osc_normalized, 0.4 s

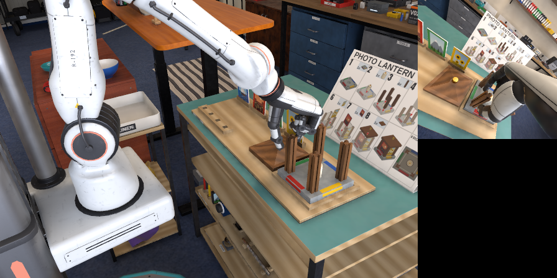R 545 -133 147, 2 0 -100, 99 -14 2, 26, tips 22 31 176, 30 93 178, 9 63 112, -14 61 79, -31 60 72. Base. Camera -48 -730 688, 41 74 -54, 85 -53 -7

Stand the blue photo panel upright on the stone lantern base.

[-0.001, 0.003, 0.231, 0.000, 0.000, 0.000, 0.63, 0.000, 0.000, 0.000, 0.000, 0.000, 0.000, 0.000, -0.010, 0.036, 0.000, 0.000, 0.000, 0.000, 0.000, 0.000, 0.000, 0.000, 0.000]
